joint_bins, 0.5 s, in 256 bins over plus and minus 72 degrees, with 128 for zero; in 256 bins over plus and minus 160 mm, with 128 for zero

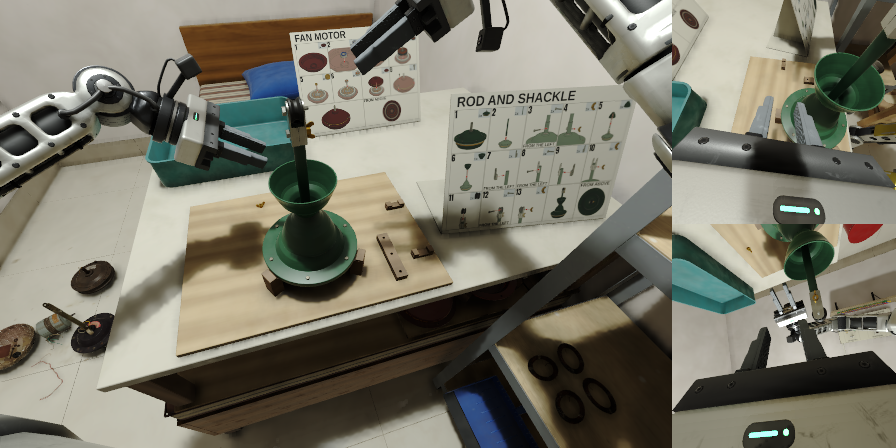R joints 88 13 -56 57 -68 87 126, 528 35 384, -15 76 -63, -98 -20 -1, 40. L joints 49 62 -46 99 -70 56 -54, 506 206 229, 34 -75 -57, -93 -34 -11, 30. Torso joints 462. Base. Head 8 49. Camera 117 11 513, 65 10 -75, 15 -99 0

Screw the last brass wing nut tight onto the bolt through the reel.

128 128 128 128 128 128 128 93 142 117 113 115 101 144 153 70 128 128 128 128 128 128
